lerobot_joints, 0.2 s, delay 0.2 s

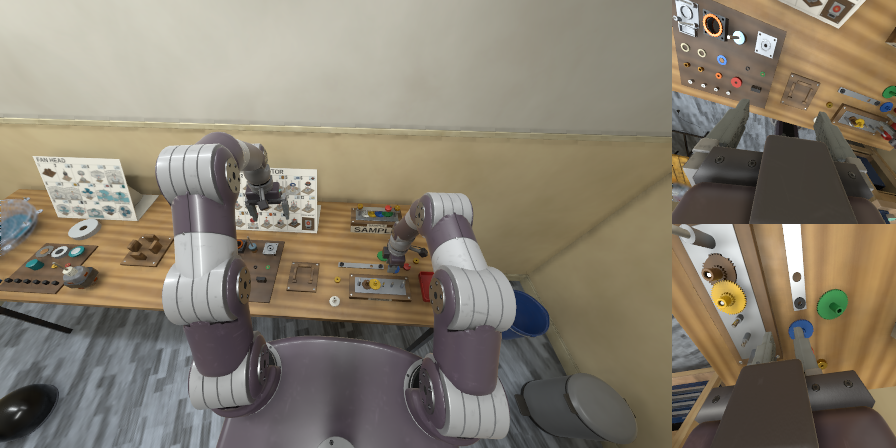R joints -3 44 31 80 0 23 -89, 482 -169 75, 2 0 -100, 100 4 2, 29. L joints 10 31 6 87 0 56 0, 503 268 306, 0 0 -100, 18 -98 0, 94. Torso joints 790. Base. Camera 21 7 861, 64 6 -77, 9 -100 0
{"right_j1.pos": -2.7, "right_j2.pos": 44.4, "right_j3.pos": 31.1, "right_j4.pos": 80.4, "right_j5.pos": -0.3, "right_j6.pos": 22.8, "right_j7.pos": -89.3, "right_grip.pos": 31, "left_j1.pos": 10.2, "left_j2.pos": 30.9, "left_j3.pos": 6.1, "left_j4.pos": 87.5, "left_j5.pos": 0.0, "left_j6.pos": 55.6, "left_j7.pos": 0.0, "left_grip.pos": 100, "t1.pos": 789.6, "forward.pos": 0.0, "left.pos": 0.0, "turn_left.pos": 0.0}

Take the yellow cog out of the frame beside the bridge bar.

{"right_j1.pos": -11.6, "right_j2.pos": 35.5, "right_j3.pos": 36.5, "right_j4.pos": 91.5, "right_j5.pos": -0.4, "right_j6.pos": 16.0, "right_j7.pos": -80.1, "right_grip.pos": 31, "left_j1.pos": 10.1, "left_j2.pos": 31.1, "left_j3.pos": 6.0, "left_j4.pos": 87.3, "left_j5.pos": 0.0, "left_j6.pos": 55.7, "left_j7.pos": 0.0, "left_grip.pos": 100, "t1.pos": 789.5, "forward.pos": 0.1, "left.pos": 0.0, "turn_left.pos": 0.0}
